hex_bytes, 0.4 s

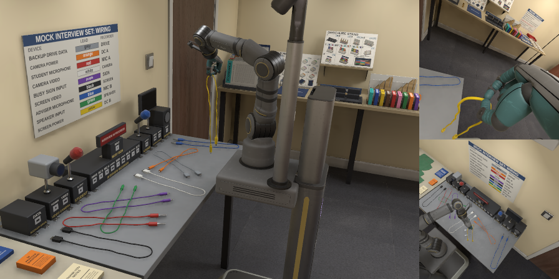R 26 364 1703, -14 98 16, 75 0 67, 0, tips 15 31 91, 16 43 92, 6 37 54. Base. Camera 806, 1 36 93, 100 -4 0

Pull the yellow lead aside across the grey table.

800800800800800800FE4800800800800800800800800800800800800
